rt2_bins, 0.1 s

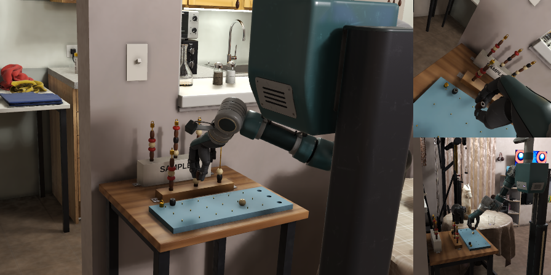R 480 -8 114, 5 0 -100, 100 1 5, 7, tips 15 36 124, 24 59 125, 7 57 125, -9 41 61, -22 40 55. Base. Camera -636 639 574, 83 -49 -26, -50 -86 5

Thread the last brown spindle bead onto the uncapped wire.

0 138 115 135 128 128 128 255 128 128 128 128 128 128 128 128 128 128 128 128 128 128 128 128 128 128
